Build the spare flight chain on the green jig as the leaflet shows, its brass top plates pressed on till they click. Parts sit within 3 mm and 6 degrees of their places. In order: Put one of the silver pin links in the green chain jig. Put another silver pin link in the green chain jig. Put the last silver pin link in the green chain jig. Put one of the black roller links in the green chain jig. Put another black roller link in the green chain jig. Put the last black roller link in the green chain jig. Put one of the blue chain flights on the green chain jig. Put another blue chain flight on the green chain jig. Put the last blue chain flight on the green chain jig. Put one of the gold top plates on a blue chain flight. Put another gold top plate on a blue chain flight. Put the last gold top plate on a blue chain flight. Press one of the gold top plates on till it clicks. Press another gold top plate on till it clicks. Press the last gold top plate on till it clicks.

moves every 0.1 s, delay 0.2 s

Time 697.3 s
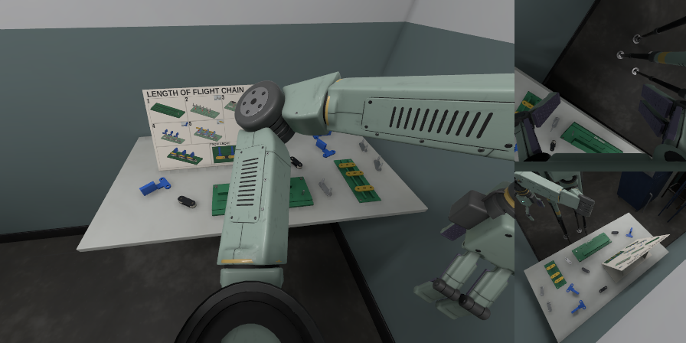C545 R575575278501600500432500427120e508541333

hold
R499502505501498499500
R499504512502496498492
R497507523502492495500
R496511533503488493489
R495514541504485492500
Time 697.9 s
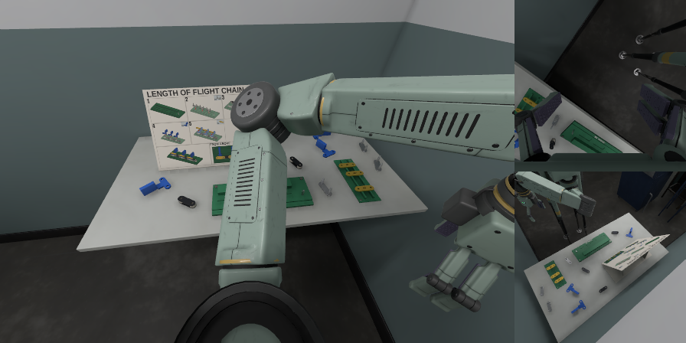C545 R574576280502600501434502425117e506542333

R495515544504484492491
R495515546504483491500
R495516547503483491490
R494517548502482492500e465524499
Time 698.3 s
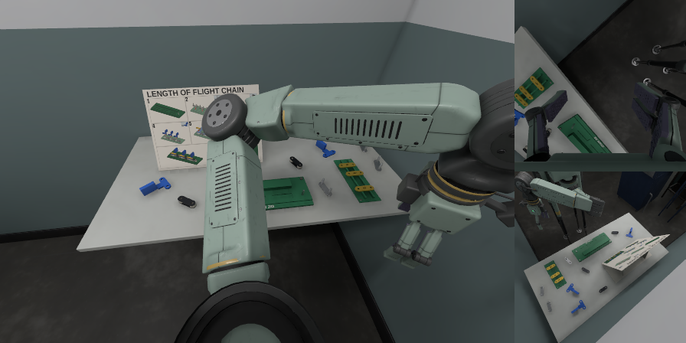C545 R573582298513599508453513413101e491547335

R494519549501482492490
R494520550500482493500
R494521550499482493489
R494522551498482493500
